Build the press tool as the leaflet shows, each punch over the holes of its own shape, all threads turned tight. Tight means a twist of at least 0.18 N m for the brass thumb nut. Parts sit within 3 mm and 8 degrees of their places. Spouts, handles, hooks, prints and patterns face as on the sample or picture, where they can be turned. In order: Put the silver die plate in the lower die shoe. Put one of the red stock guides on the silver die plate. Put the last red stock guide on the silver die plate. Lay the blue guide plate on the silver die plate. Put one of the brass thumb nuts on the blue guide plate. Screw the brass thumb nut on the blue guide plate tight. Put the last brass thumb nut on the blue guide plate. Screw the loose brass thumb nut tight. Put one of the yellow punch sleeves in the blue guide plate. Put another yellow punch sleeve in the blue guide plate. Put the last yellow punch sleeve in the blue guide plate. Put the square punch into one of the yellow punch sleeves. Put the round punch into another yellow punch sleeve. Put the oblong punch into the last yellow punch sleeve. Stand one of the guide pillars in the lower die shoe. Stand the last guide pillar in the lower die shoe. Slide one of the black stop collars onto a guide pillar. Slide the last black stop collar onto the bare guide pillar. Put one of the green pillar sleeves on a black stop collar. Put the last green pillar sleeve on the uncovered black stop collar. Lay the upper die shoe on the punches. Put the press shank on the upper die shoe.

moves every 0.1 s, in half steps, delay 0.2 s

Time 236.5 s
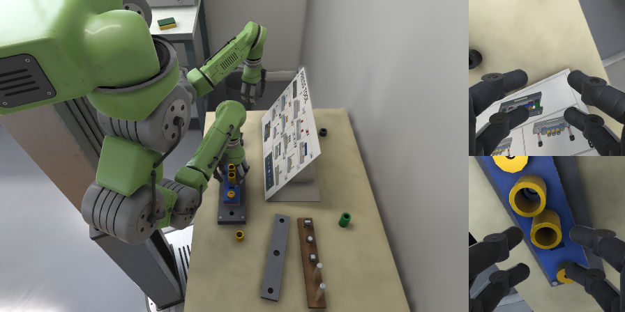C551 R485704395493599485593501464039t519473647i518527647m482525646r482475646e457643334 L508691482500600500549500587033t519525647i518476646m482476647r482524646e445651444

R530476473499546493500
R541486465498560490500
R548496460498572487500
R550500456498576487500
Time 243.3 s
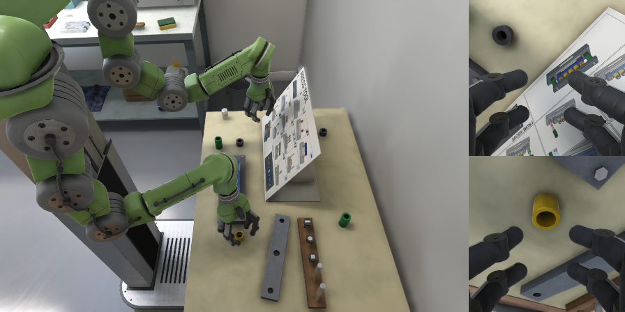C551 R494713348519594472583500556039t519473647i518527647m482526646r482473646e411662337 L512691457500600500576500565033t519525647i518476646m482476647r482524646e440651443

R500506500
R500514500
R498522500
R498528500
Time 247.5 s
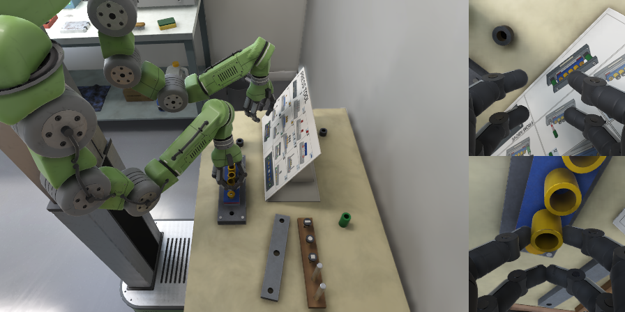C551 R487703387511594467594500533020t519482646i518518646m482505642r482494642e428656351 L512691457500600500576500565033t519525647i518476646m482476647r482524646e440652443

R498508500
hold
hold
hold
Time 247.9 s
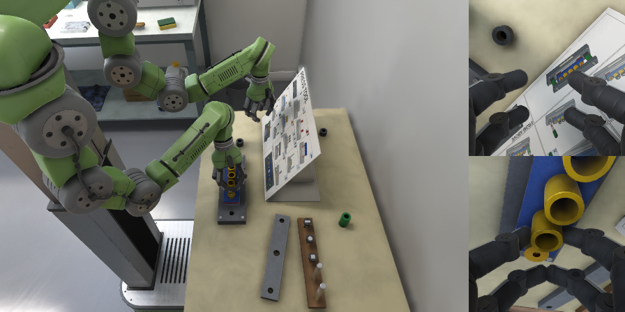C551 R487705387511594466594501533020t519482646i518518646m482505642r482494642e429656351 L512691457500600500576500565033t519525647i518476646m482476647r482524646e440652443

R498498498t500511496i500484494m500492496r500508496
R498496498t500499500i500499500m500499500r500501500
Ri500501500m500501500r500499500
Rt500499500i500501500m500501500r500499500
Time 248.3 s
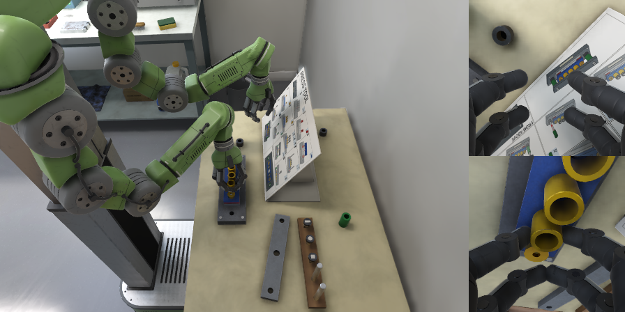C551 R487705387511594466594501533022t519481647i518519647m482505642r482493642e429656351 L512691457500600500576500565033t519525647i518476646m482476647r482524646e440652443

Rt500499500i500502500m500502500r500498500
Rt500498500i500502500m500502500r500498500
Rt500492500i500507500m500513502r500488502
R498498500t500494500i500505500m500515503r500486503
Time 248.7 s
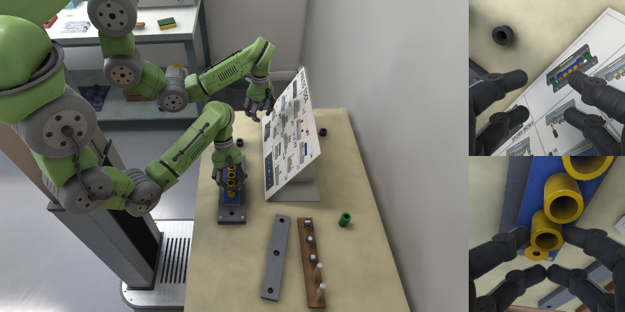C551 R487705387511594466594501533026t519479647i518521647m482507642r482491643e429656351 L512691457500600500576500565033t519525647i518476646m482476647r482524646e440652443

R498492500t500497500m500514503r500487503
R498484498m500509502r500492502
R503474492m500505501r500495501
R510468487500502498500m500503501
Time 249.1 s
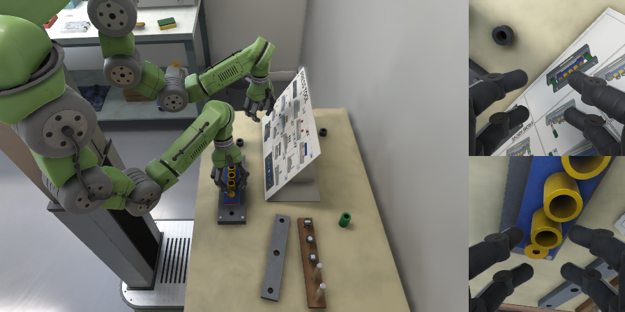C551 R487704387511594467594501533037t519474647i518526647m482521645r482478646e429656351 L512691457500600500576500565033t519525647i518476646m482476647r482524646e440652443

R524472473502504500500
R540478455502508500500e511484493 Le502502500
R557492435502512500500
R571504425504512499500m500501500
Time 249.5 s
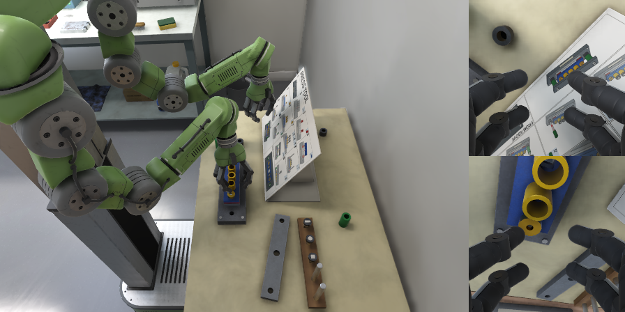C551 R492697381510594467595500530036t519474647i518526647m482525646r482475646e430653351 L512691457500600500576500565033t519525647i518476646m482476647r482524646e440652443

R578510418504512499500
R580512416504514499500
R578512416504514501500
R580512414504514499500
